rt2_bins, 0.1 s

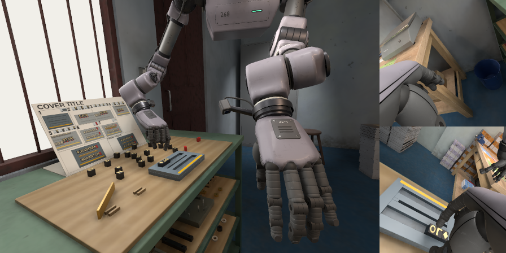R 287 -320 91, 0 0 -100, 51 86 0, 17, tips 15 24 124, 22 69 126, 5 44 72, -11 41 64, -27 38 58. L 622 -38 105, 0 0 -100, -100 0 0, 96, tips 15 12 123, 26 -105 124, 5 -106 125, -16 -106 122, -40 -102 103. Base. Camera 890 -128 292, -97 -12 -21, -12 99 -5

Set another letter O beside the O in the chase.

0 118 110 128 128 128 144 209 128 128 128 128 128 128 128 128 129 128 128 128 128 128 128 128 128 128 128 128 128 0 128 128 128 128 128 128 128 128 128 128 128 128 128 128 128 128 128 128
